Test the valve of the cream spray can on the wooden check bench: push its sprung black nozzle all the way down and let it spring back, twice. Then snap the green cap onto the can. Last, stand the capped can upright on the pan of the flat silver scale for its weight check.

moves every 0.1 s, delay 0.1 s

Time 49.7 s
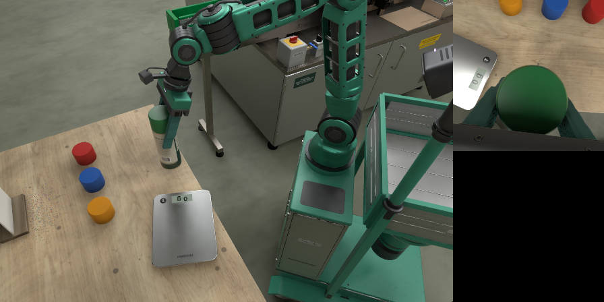C549 R456662402469594486457499590065e574572448

R515493449499494501500
R515496448500494500500
R514498449500494500500
R515499448499495500500
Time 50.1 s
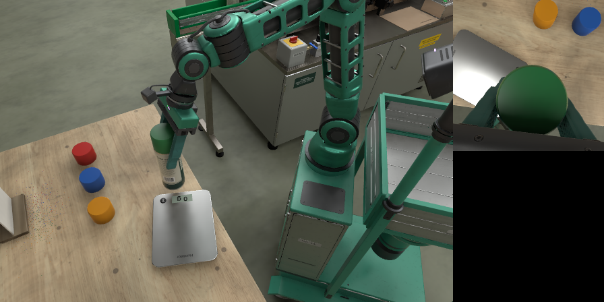C549 R461660383470594484451500587065e572573445

R516499450499495500500
R514502450500495500500
R514504453500495500500
R512507457500496500500
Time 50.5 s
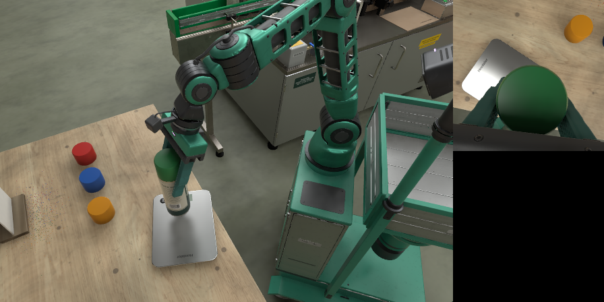C549 R467662360472594481444500583065e564575439

R510507468500497500500
R507507477
R505504485499498501500
hold
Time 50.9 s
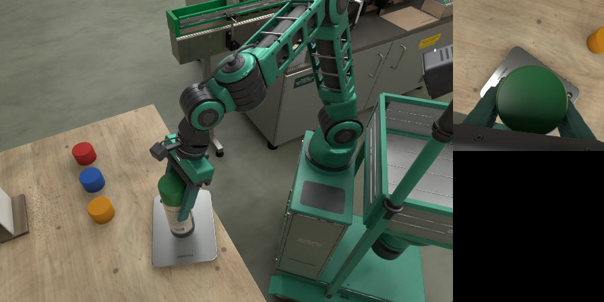C549 R470665349472594480441500581065e559577435

R502499498
R502498500
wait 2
R501500500
R501502500
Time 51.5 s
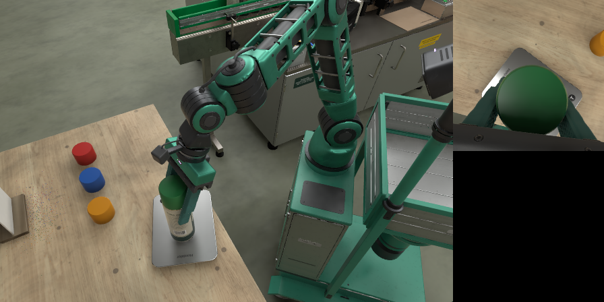C549 R470666349472594479441500581065e559577435

R501503500
R502503500
R502503500
R502503500
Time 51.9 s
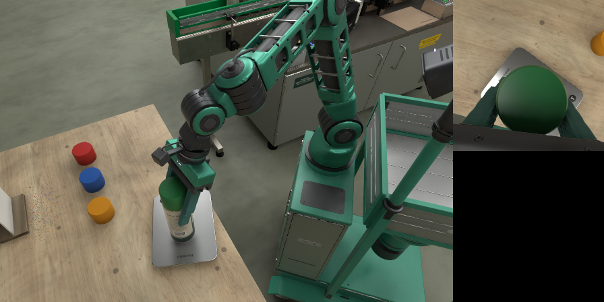C549 R470668349472594479441500581065e559577435

R501503500
R501503500
R501498500
hold
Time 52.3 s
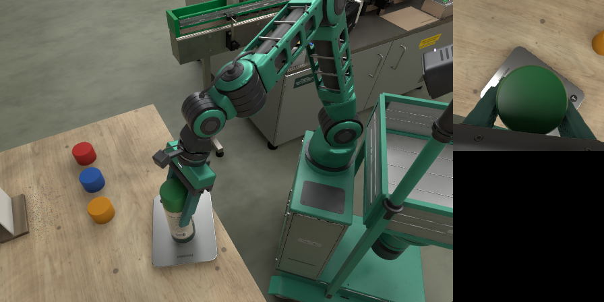C549 R470668349472594479441500581065e559577435

hold
hold
hold
hold
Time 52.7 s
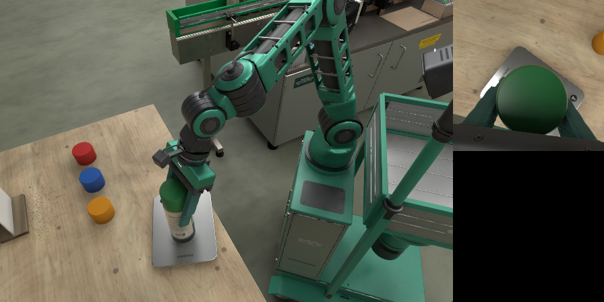C549 R470668349472594479441500581065e558577435

R501499500
hold
hold
R501500500501500500531
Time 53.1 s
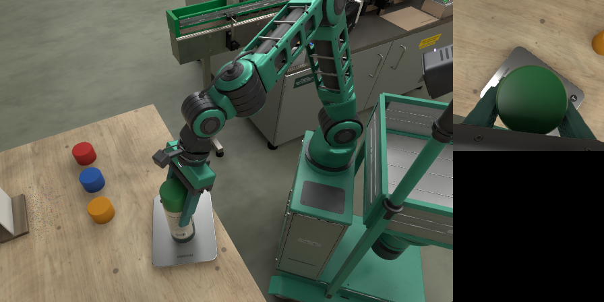C549 R470668349472594479441500581065e558577435

hold
hold
hold
R502500499500500500500
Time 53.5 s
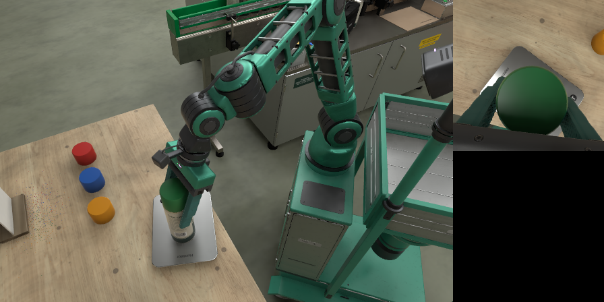C549 R470669349472594480441500581089e558578435

hold
R503495500
R506488502
R509477505
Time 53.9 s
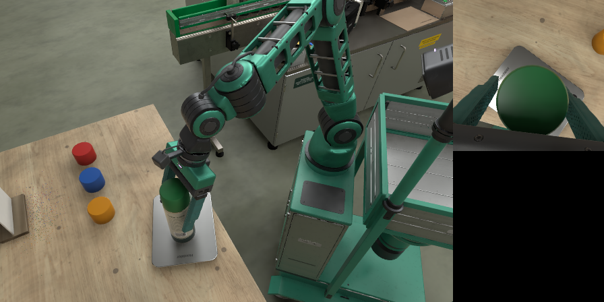C549 R470668349472594480441500581096e560577435

R513468509
R515461511
R517456511
R517456510
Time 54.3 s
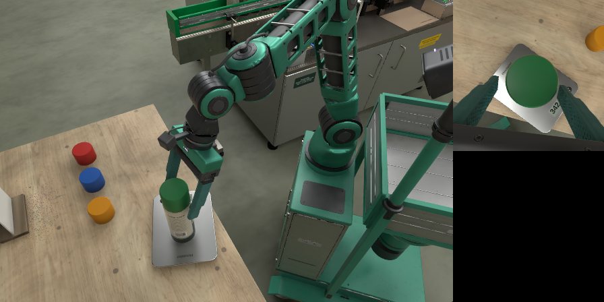C549 R475654353472594480441500581096e570573437

R517458511
R513466509
R510474507
R507484504
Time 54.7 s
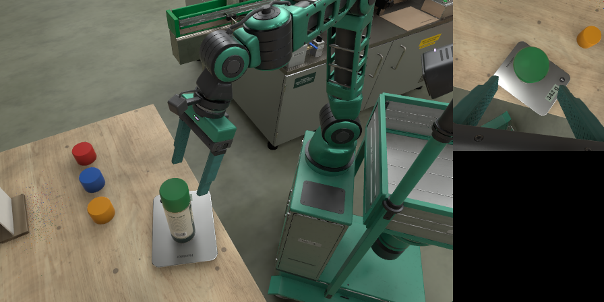C549 R481639357472594480441500581096e579571438

hold
hold
hold
hold
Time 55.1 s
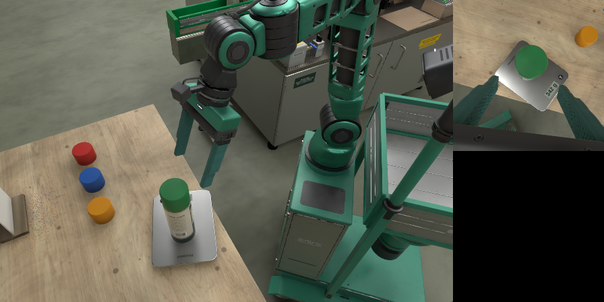C549 R482636358472594480441500581096e580571438

hold
hold
hold
hold
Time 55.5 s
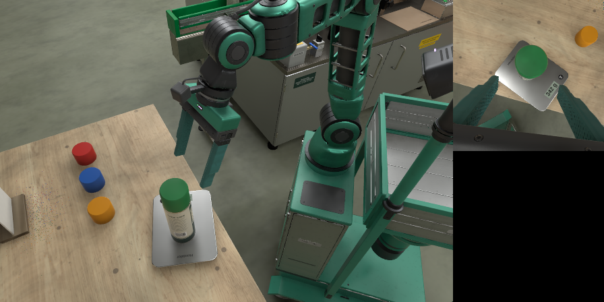C549 R482636358472594480441500581096e580571438

hold
hold
hold
hold
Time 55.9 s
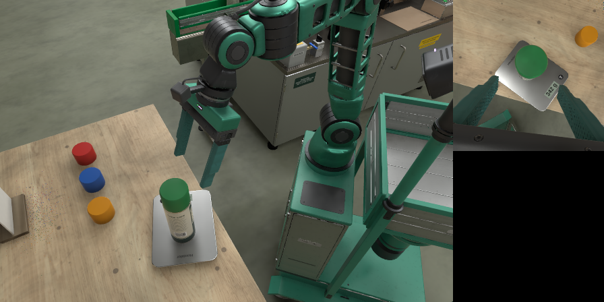C549 R482636358472594480441500581096e580571438

done
